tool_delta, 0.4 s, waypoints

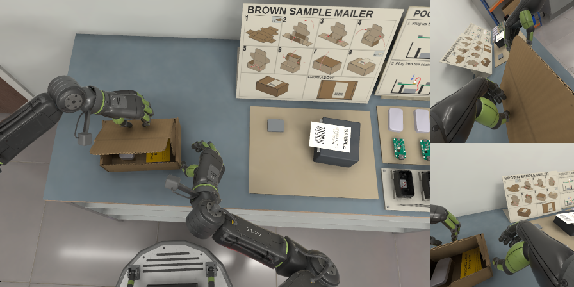R -66 864 246, -49 76 43, 59 -7 81, 37, tips 15 21 124, 21 73 125, 4 73 125, -13 73 122, -27 76 109. L -216 874 340, 1 100 0, -98 1 -20, 25, tips 14 -28 124, 21 -68 126, 4 -67 125, -12 -68 121, -27 -70 109. Base. Camera 1014, 0 95 31, 100 0 0

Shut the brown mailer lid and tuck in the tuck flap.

R493506482525479473501t500500500i500500500m500500500r500500500l500500500 L512503517500500500504t502504500i500500500m500500500r500500500l500500500 B500500500
